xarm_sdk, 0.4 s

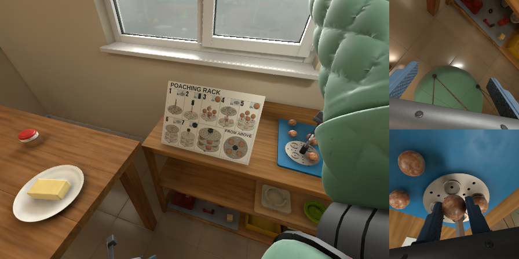R 413 -734 882, 0 27 -96, -100 -2 0, 35. L 332 94 692, 27 -25 -93, -26 -95 18, 110. Base. Camera 133 -38 1439, 68 -29 -68, -39 -92 0
right.set_servo_cartesian([413.0, -733.6, 881.9, -179.9, 15.8, -88.7])
right.set_gripper_position(271)
left.set_servo_cartesian([332.5, 94.4, 691.8, 169.0, -19.0, -11.6])
left.set_gripper_position(850)
base.move(0.0, 0.0, 0.0)

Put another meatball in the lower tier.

right.set_servo_cartesian([413.3, -733.6, 862.8, -179.9, 15.8, -88.8])
right.set_gripper_position(247)
left.set_servo_cartesian([332.3, 94.6, 691.9, 168.9, -19.1, -11.6])
